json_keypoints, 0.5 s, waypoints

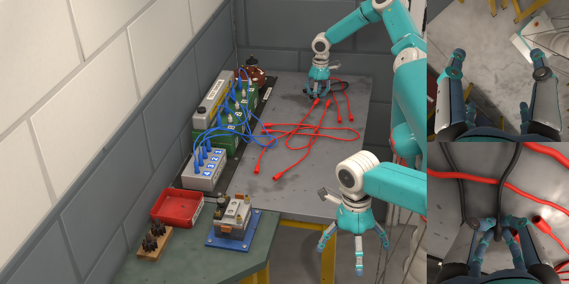R 284 -668 813, 7 3 -100, 35 93 6, 18, tips 0 -13 123, 14 0 123, 0 19 123, -19 0 122. L 327 346 984, 0 -1 -100, -1 -100 1, 126, tips 0 73 123, 73 0 123, 0 -73 123, -73 0 123. Base. Camera 528 1243 1881, 8 -83 -55, -100 -4 -9
{"right": {"points": [275.2, -672.5, 932.6, 277.4, -685.9, 811.9, 290.8, -650.6, 814.1], "thumb": [0.0, -12.6, 122.9], "index": [13.6, 0.0, 122.9], "middle": [0.0, 18.6, 122.8], "ring": [-18.8, 0.0, 122.3]}, "left": {"points": [328.0, 347.0, 1104.2, 327.0, 273.2, 984.7, 327.9, 419.3, 983.8], "thumb": [0.0, 72.7, 123.1], "index": [72.8, 0.0, 123.1], "middle": [0.0, -72.8, 123.1], "ring": [-72.8, 0.0, 123.1]}, "base": [0.0, 0.0, 0.000]}

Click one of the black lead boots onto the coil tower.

{"right": {"points": [275.0, -672.9, 930.4, 281.1, -677.1, 810.2, 288.1, -658.4, 811.5], "thumb": [0.0, 8.8, 108.6], "index": [-15.8, 0.0, 101.6], "middle": [0.0, -12.2, 102.5], "ring": [10.8, 0.0, 103.5]}, "left": {"points": [328.2, 346.0, 1104.3, 328.1, 272.9, 984.3, 328.1, 419.0, 984.2]}, "base": [0.2, 0.0, -0.001]}
